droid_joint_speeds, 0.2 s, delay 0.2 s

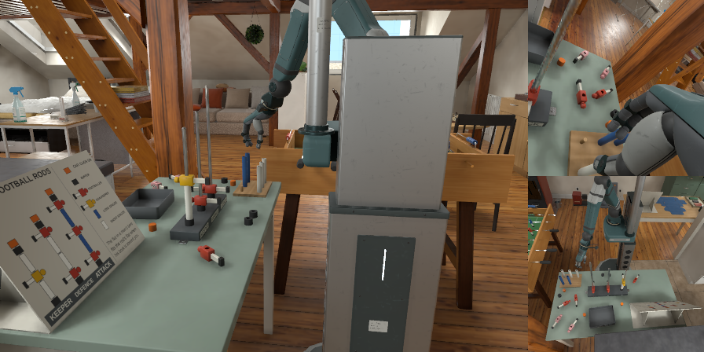R joints -53 26 128 -12 0, 339 398 215, 0 0 -100, 60 80 0, 34, tips 15 22 124, 21 71 125, 4 71 125. Torso joints 696. Base. Camera -1029 167 504, 95 13 -28, 14 -99 0

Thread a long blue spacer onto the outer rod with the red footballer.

[-0.01, -0.01, 0.01, -0.01, 0.01, 0.65, 0.000, 0.000, 0.000, 0.000, 0.000, 0.000, 0.000, 0.000, 0.000, 0.000, 0.186, 0.000, 0.00]
